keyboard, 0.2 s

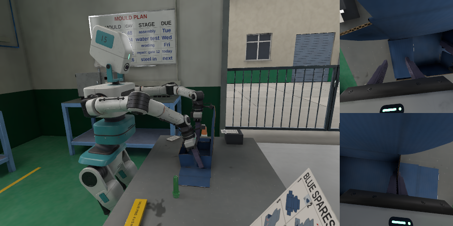R 149 522 946, 35 93 -8, -21 0 -98, 2. L 165 442 1170, 0 100 0, -20 0 -98, 64. Base. Camera 544, -1 23 97, 100 4 0

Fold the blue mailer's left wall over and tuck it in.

R> x2 L> a1 f16 s2 x14
